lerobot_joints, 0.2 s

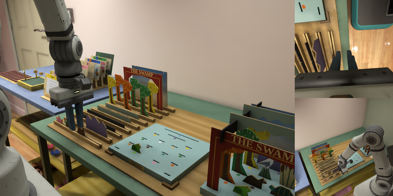R joints -36 19 137 -1 24 125, 350 205 86, 1 -1 -100, -100 -3 -1, 16. Torso joints 475. Base. Camera 21 -421 411, 67 66 -34, 70 -71 -1
{"j1.pos": -35.5, "j2.pos": 19.1, "j3.pos": 136.5, "j4.pos": -1.2, "j5.pos": 24.2, "j6.pos": 125.0, "grip.pos": 14, "t1.pos": 474.9, "forward.pos": 0.0, "left.pos": 0.0, "turn_left.pos": 0.0}

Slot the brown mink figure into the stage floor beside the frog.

{"j1.pos": -38.3, "j2.pos": 20.2, "j3.pos": 136.2, "j4.pos": -0.3, "j5.pos": 23.2, "j6.pos": 126.9, "grip.pos": 14, "t1.pos": 474.9, "forward.pos": 0.0, "left.pos": 0.0, "turn_left.pos": 0.0}
